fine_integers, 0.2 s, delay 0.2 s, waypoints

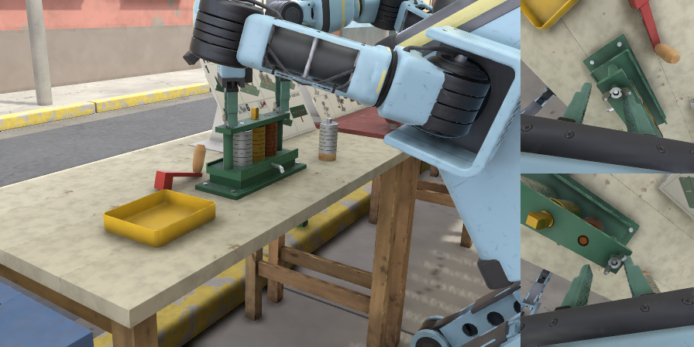R 532 -89 969, -1 0 -100, 67 -75 0, 46. L 544 114 967, -1 0 -100, 66 -75 0, 46. Base. Camera -100 1039 1201, 50 -81 -30, -85 -53 1
53208,-8919,96861,-29324,-11204,100,4556,54359,11418,96748,-29396,-11061,171,4557,0,0,0

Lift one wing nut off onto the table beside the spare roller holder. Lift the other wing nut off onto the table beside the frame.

54848,-8041,96818,-30161,-8870,-27,4579,56057,12225,96721,-30232,-8739,120,4579,-60,37,8
